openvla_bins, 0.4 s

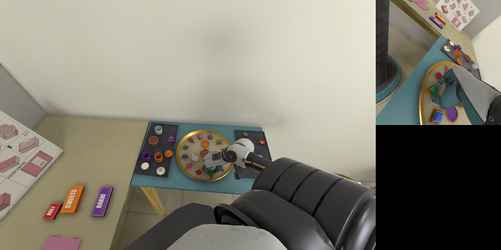R 109 222 788, 0 64 77, -100 -7 6, 9, tips 16 30 124, 16 64 125, 7 45 62, -10 43 56, -22 42 51. Base. Head -36 50. Camera 1547, 0 -64 -77

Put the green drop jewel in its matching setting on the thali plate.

128 126 125 128 128 128 44 127 113 131 126 143 131 128 128 128 128 128 128 128 128 128 128 128 128 128 128
